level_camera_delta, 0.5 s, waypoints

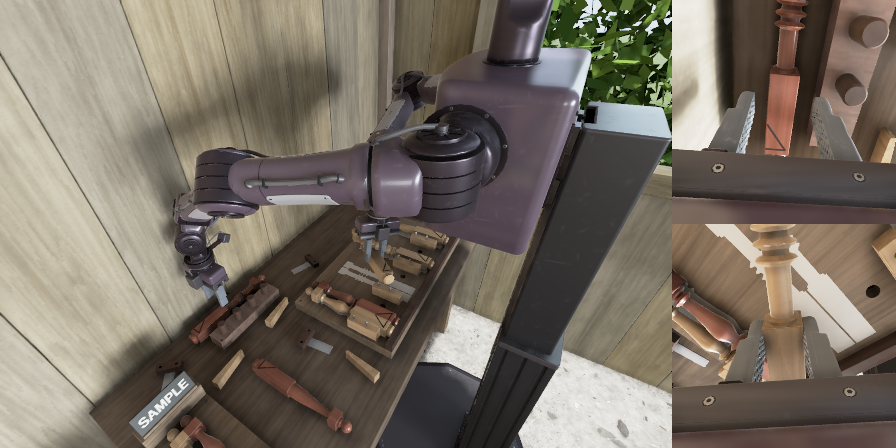R 70 619 687, -10 98 -15, 95 13 27, 29. L -365 662 601, 1 100 1, 84 0 -54, 47. Base. Camera 1546, -4 59 81, 100 6 0

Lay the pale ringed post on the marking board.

R523540487519424496471 L497518499500501501500 B500500500
